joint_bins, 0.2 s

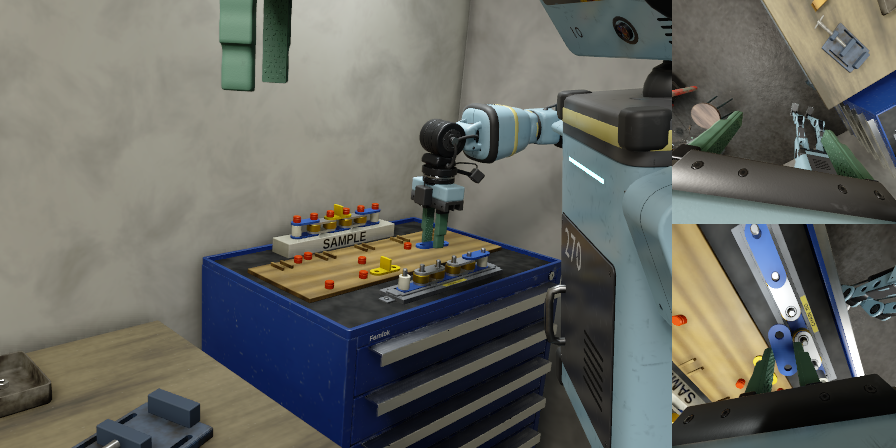R joints 69 102 -66 130 -88 84 -7, 255 -464 1048, 0 -1 -100, -59 81 -1, 27. L joints -19 146 40 66 136 -106 16, 440 362 1399, 0 0 -100, 0 -100 0, 110. Torso joints 517. Base. Camera 331 850 1418, 9 -96 -26, -99 -11 6

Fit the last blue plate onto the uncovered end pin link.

126 96 137 136 121 141 137 0 128 128 128 128 128 128 128 255 128 128 128 128
